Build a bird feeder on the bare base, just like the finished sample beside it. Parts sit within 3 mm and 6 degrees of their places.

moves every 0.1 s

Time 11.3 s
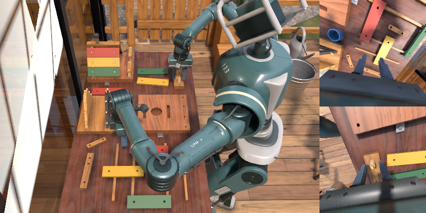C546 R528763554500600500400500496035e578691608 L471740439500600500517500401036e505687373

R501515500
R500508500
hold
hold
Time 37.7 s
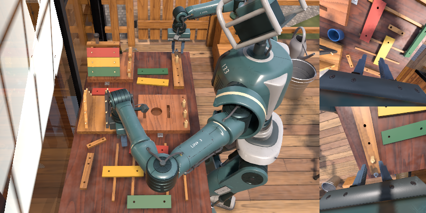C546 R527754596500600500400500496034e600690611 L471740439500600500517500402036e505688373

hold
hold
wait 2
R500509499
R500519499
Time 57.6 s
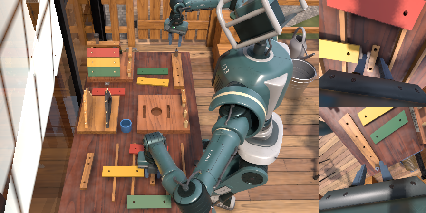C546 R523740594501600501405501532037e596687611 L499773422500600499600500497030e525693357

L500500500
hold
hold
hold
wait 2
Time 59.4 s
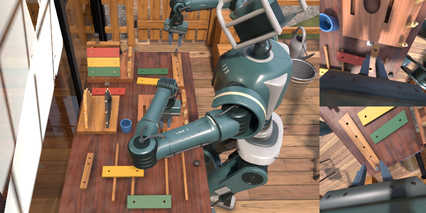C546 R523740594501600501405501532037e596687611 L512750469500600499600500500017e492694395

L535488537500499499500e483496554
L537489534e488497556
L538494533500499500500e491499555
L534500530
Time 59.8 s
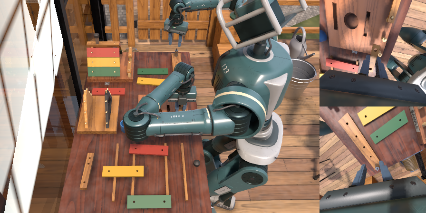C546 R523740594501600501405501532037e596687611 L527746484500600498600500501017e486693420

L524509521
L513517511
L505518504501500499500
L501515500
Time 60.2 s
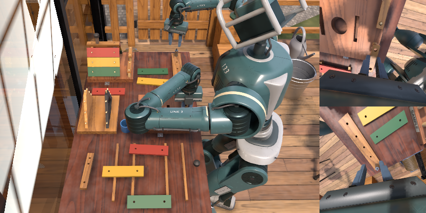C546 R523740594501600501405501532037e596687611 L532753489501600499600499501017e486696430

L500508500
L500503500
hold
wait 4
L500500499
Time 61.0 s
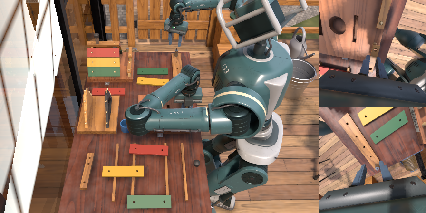C546 R523740594501600501405501532037e596687611 L532754489501600499600499501017e487698430

L500501499
L500503499
L500505500
L500506500
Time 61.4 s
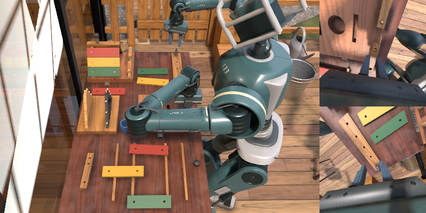C546 R523740594501600501405501532037e596687611 L532755488500600499600500501017e487698430

L500506500
L500506500
L500506500
L500505500
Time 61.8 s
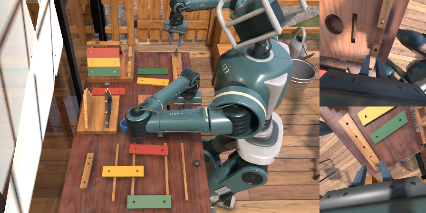C546 R523740594501600501405501532037e596687611 L532758488501600499600499501017e487700429

L500505500
L500504500
hold
hold
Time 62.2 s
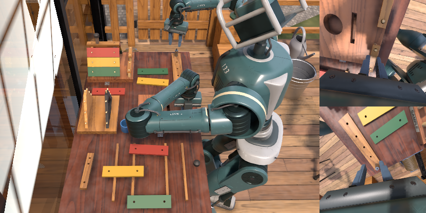C546 R523740594501600501405501532037e596687611 L532759488501600499600499501017e487701429

L500501500500500500510
L500501500500500500509
hold
hold
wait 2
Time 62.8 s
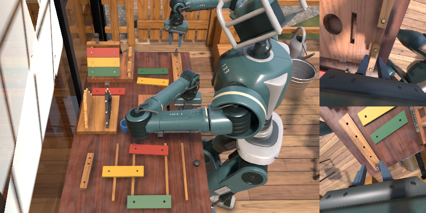C546 R523740594501600501405501532037e596687611 L532760488501600499600500501026e487701429

L500491500
L498481500
L489477499
L478480497500500500540
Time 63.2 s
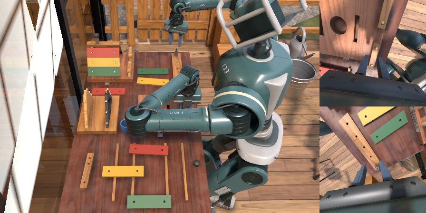C546 R523740594501600500405501532037e596687611 L531753488500600499600500501026e486697428

L464486496500499500540
L454493496500499500537
L450498495
L450500495
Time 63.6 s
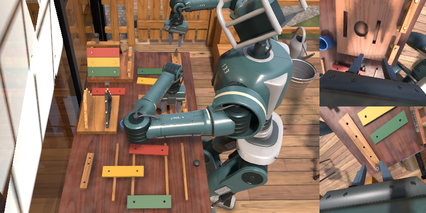C546 R523740594501600501405501532037e596687611 L513749486501600499600499502057e486694417

L449502495
L451504495
L451505494
L451505494
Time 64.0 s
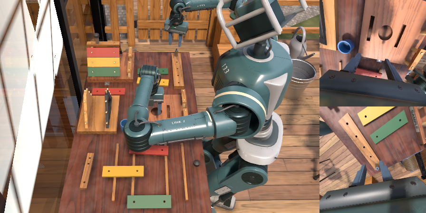C546 R523740594501600501405501532037e596687611 L491751484501600499600499502067e487694410

L451507495
L453510496
L461514496
L471516497
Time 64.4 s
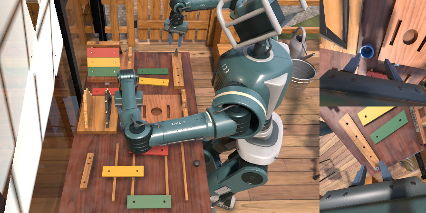C546 R523740594501600501405501532037e596687611 L473754482501600499600499502067e488695410

L484516499
L495513500
L500507500
hold
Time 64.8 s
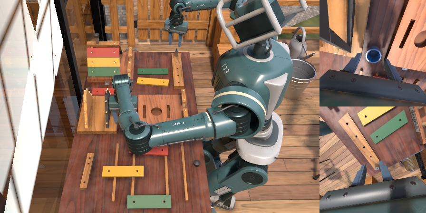C546 R523740594501600501405501532037e596687611 L467761481501600499600499502067e488697411

hold
hold
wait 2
L500509500e500502501
L500518500e500504502
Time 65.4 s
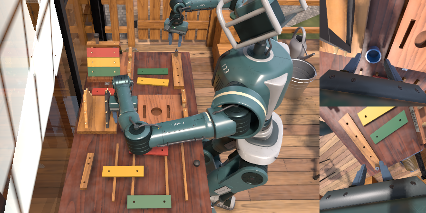C546 R523740594501600501405501532037e596687611 L467762481501600499600499502067e488698411

L500520500
L500515501501499500500
L501508500
hold
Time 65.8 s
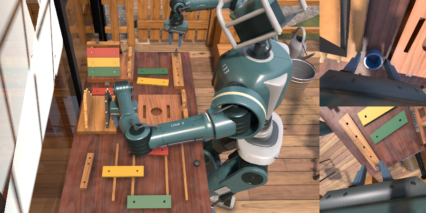C546 R523740594501600501405501532037e596687611 L467768482501600500600499503067e488700411

L500500500
hold
L500500500500501500478
L500500500
hold
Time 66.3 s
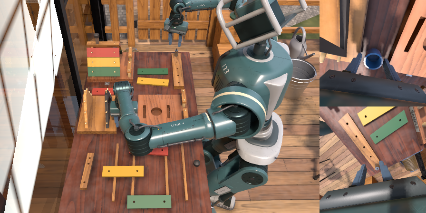C546 R523740594501600501405501532037e596687611 L467768481501600500600499502056e488700411

hold
hold
hold
L500500500500500500495
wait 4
L501490500
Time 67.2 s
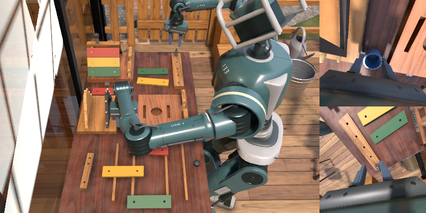C546 R523740594501600501405501532037e596687611 L467768481501600500600499502049e488700411

L503479502
L512470509
L523468516
L534476522
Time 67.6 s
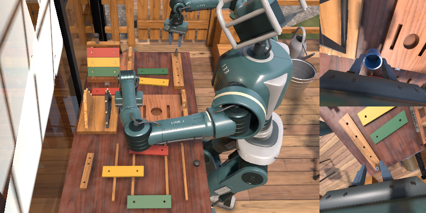C546 R523740594501600501405501532037e596687611 L474756486500600500600500502049e487695412

L540487526
L543493528
L543495528
L540496526
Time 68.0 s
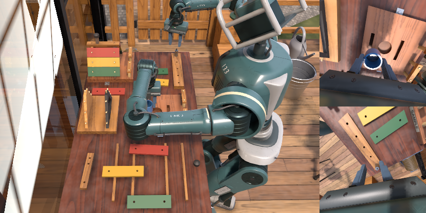C546 R523740594501600501405501532037e596687611 L493753498500600500600500502049e486695422

L534498522
L521508513
L509518506
L502519501
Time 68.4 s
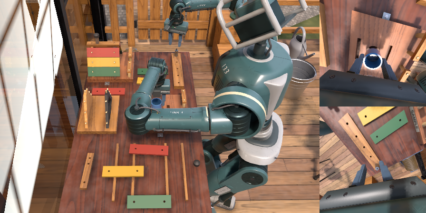C546 R523740594501600501405501532037e596687611 L500757503501600500600499502049e486697430

L500515500
L499508500
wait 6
L500500500
L500501500
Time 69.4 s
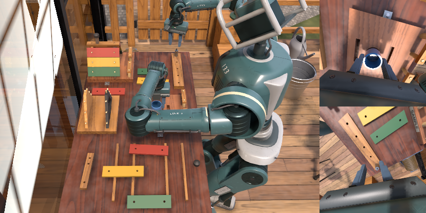C546 R523740594501600501405501532037e596687611 L500760503501600500600499502049e487699430

L501503500
L501505500
L500505500
L500505500
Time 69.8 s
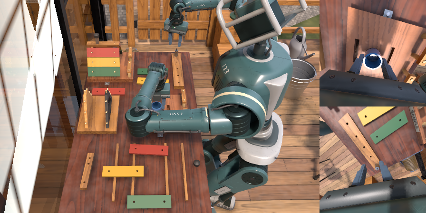C546 R523740594501600501405501532037e596687611 L500762503501600500600499502049e487700430

L500506500
L500506500
L500505500
L500505500
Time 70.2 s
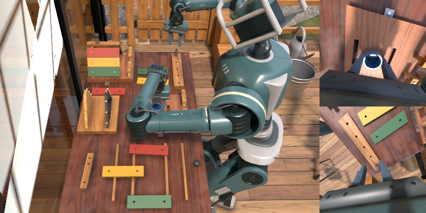C546 R523740594501600501405501532037e596687611 L500765503501600500600499502049e487701430

L500506500
L500506500
L500504500
hold
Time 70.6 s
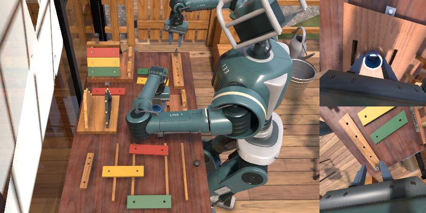C546 R523740594501600501405501532037e596687611 L501767503501600500600499502049e487702430

hold
L500501500500500500510
L500501500500500500509
hold
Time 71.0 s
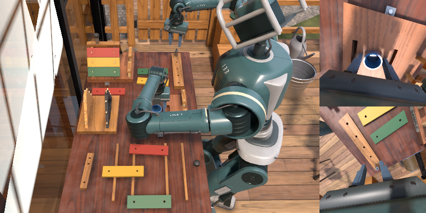C546 R523740594501600501405501532037e596687611 L501767503501600500600499502058e487703430

hold
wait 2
L500491500
L499481500
L497475500
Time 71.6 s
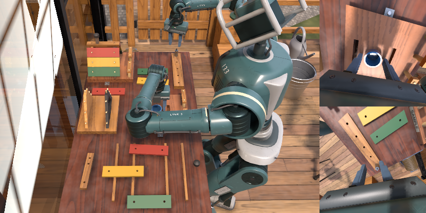C546 R523740594501600501405501532037e596687611 L500763503501600500600499502058e487701430

L494473500500500500480
L482471499
L469468499
L462469499
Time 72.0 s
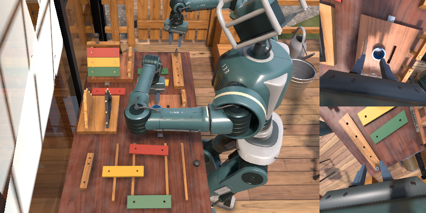C546 R523740594501600501405501532037e596687611 L493751503500600500600500502038e486694428

L460472499
L457473498
L456474498
L456475499
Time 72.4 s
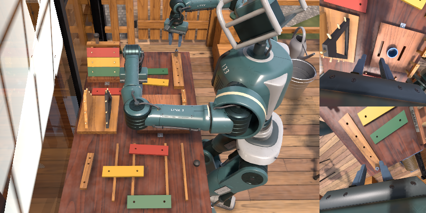C546 R523740594501600501405501532037e596687611 L475739502501600500600499502038e486688428

L456476499
L456478499
L456480499499500501500
L461489498
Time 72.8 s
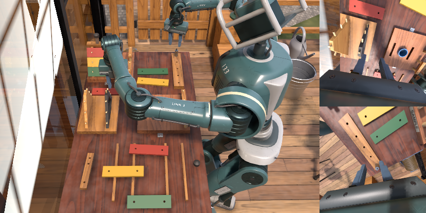C546 R523740594501600501405501532037e596687611 L455729502501600500600499502038e487682435

L469498499
L481506499
L493510500
L499508500
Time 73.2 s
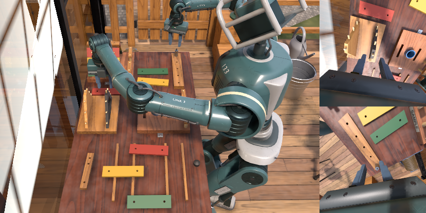C546 R523740594501600501405501532037e596687611 L447730501501600499600499502038e487682440

hold
hold
hold
hold
L500509500
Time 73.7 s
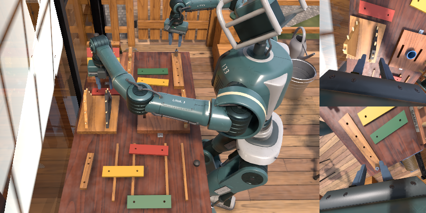C546 R523740594501600501405501532037e596687611 L447731501500600499600500502038e487683439

L501518500500499500500
L501523500
L500524500
L500524500501500500500
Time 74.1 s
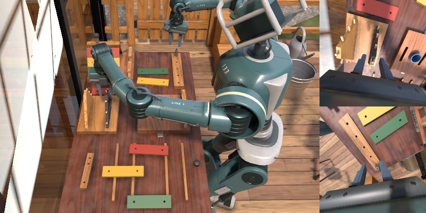C546 R523740594501600501405501532037e596687611 L447741501500600499600500503038e487687439

L500523500
L500519499
L500514500
L500506500
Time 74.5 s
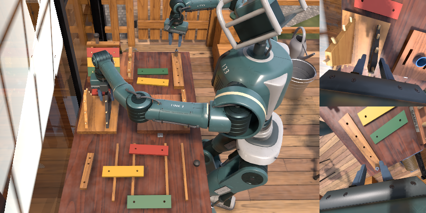C546 R523740594501600501405501532037e596687611 L447748501500600500600500503038e487691438

L500502500
hold
L500500500500500500468
hold
hold
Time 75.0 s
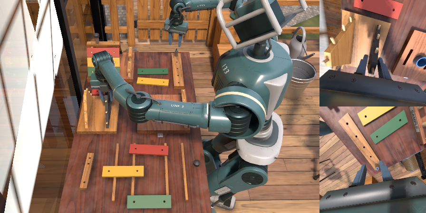C546 R523740594501600501405501532037e596687611 L447748501500600500600500503028e487692438

hold
hold
hold
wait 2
L500495500
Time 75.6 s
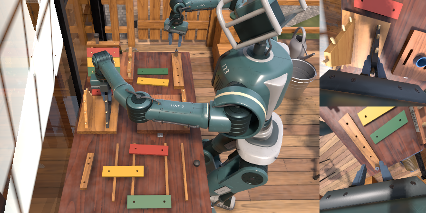C546 R523740594501600501405501532037e596687611 L447748501500600500600500503011e487692438

L500490500
L500487500
L501486500
L504484500
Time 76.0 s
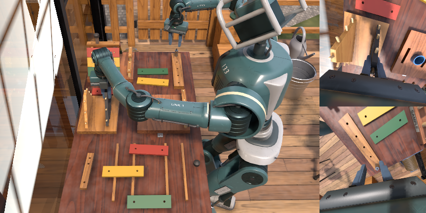C546 R523740594501600501405501532037e596687611 L447744501500600500600500503011e487689438

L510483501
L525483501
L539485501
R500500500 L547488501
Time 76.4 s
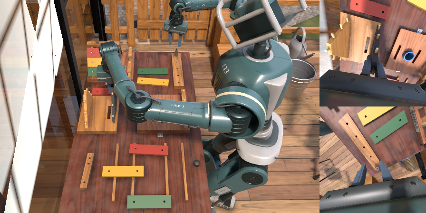C546 R523740594501600500405501532037e596687611 L457737502500600500600500503011e486686433

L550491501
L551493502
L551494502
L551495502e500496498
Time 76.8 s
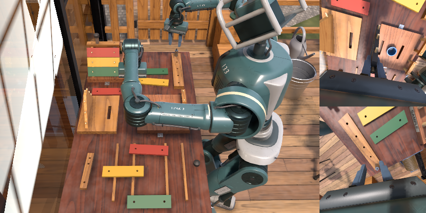C546 R523740594501600500405501532037e596687611 L479733502500600500600500503011e486685428

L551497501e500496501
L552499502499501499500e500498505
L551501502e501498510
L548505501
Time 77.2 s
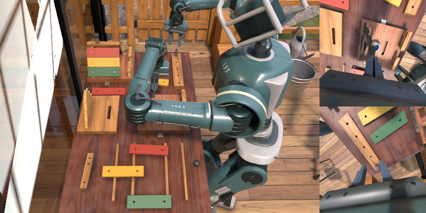C546 R523740594501600501405501532037e596686611 L501732503500600500600500502002e486683430

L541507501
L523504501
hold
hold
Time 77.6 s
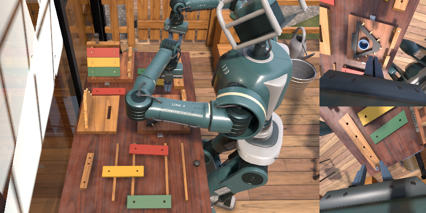C546 R523740594501600501405501532037e596687611 L512734503500600499600500502002e486684433

R500500500 L500500500500500500500
hold
L500500500500500500540
L500502500499503501540
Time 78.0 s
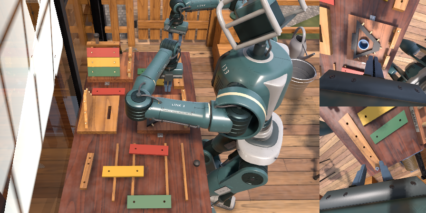C546 R523740594501600501405501532037e596687611 L512734503500600499600500503005e486684433

L501504500497507502540
L501505499496511504540
L501507499495514505540
L502508499494516506540
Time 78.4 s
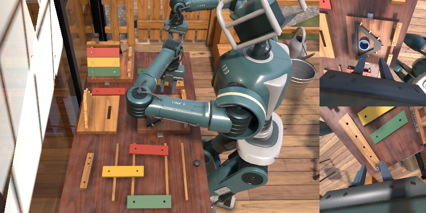C546 R523740594501600501405501532037e596687611 L512736503494600494599505487041e487684437

L502508499494516506540
L502508500494516506540
L501508500494516506540
L501508500494516506540
